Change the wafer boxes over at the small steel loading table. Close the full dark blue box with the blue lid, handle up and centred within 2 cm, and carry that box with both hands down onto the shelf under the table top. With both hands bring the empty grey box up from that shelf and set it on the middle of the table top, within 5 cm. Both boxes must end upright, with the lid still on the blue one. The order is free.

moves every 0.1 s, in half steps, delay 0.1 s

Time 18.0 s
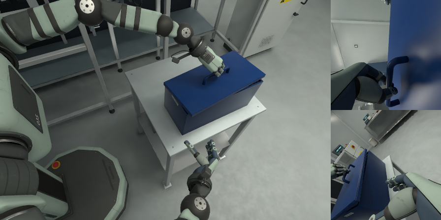C557 R530640313472509596588543522081t513490603i518589604m503590605r489590602e477590219 L553635383558577526448510585000t517467604i517454606m505462553r492464547e445581393

hold
L496498500500502500500
L496498500500504500500
hold
L495498501500504500500
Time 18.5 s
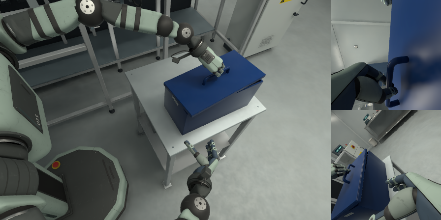C557 R530640313472509596588543522081t513490603i518589604m503590605r489590602e477590219 L553635383558577525450510586000t517467604i517454605m505462553r492464547e445582393

hold
L497498501500504500500
L497498501
L496498500498504499500
hold
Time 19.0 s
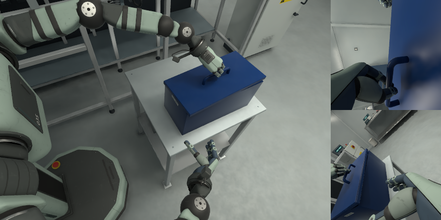C557 R530640313472509596588543522081t513490603i518589604m503590605r489590602e477590219 L553635383559578524452510587000t517467604i517454605m505462553r492464547e445584392

hold
hold
hold
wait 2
L495498501500502500500
L496498502500504500500
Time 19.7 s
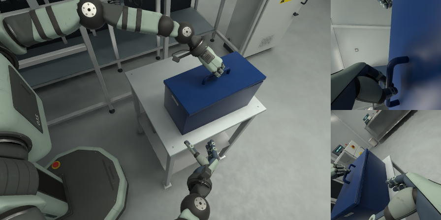C557 R530640313472509596588543522081t513490603i518589604m503590605r489590602e477590219 L553635383559577522453510588000t517467604i517454605m505462553r492464547e445584392

L496496502500504500500
L496496500500504500500
hold
L495500501500502500500
L495502501
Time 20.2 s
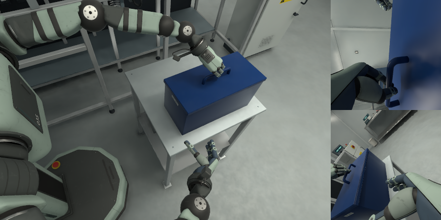C557 R530640313472509596588543522081t513490603i518589604m503590605r489590602e477590219 L553636383560578520456510589000t517467604i517454605m505462553r492464547e446586392

L496504500
L496504500
L493506500
L493508500t500488495
L495508501
